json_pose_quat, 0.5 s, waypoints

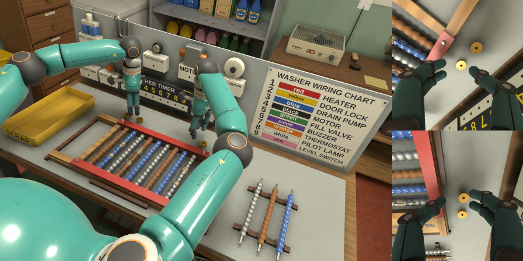R 641 -118 87, 0 0 -100, 100 0 0, 40, tips 0 -29 145, 12 28 146, -12 28 146. L 634 138 90, 1 0 -100, 83 55 1, 39, tips 0 28 145, 12 -28 147, -12 -27 146. Base. Camera -75 -358 710, 73 25 -64, 41 -91 11
{"right": {"position": [0.641, -0.118, 0.087], "rotation": [0.001, -0.708, -0.706, 0.002], "gripper": 0.040, "thumb": [0.000, -0.029, 0.145], "index": [0.012, 0.028, 0.146], "middle": [-0.012, 0.028, 0.146]}, "left": {"position": [0.634, 0.138, 0.090], "rotation": [0.006, 0.472, 0.881, 0.001], "gripper": 0.039, "thumb": [0.000, 0.028, 0.145], "index": [0.012, -0.028, 0.147], "middle": [-0.012, -0.027, 0.146]}, "base": [0.000, 0.000, 0.000]}

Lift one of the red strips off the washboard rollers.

{"right": {"position": [0.589, -0.025, 0.082], "rotation": [0.001, -0.708, -0.706, 0.003]}, "left": {"position": [0.587, 0.158, 0.085], "rotation": [0.003, 0.706, 0.708, 0.000]}}
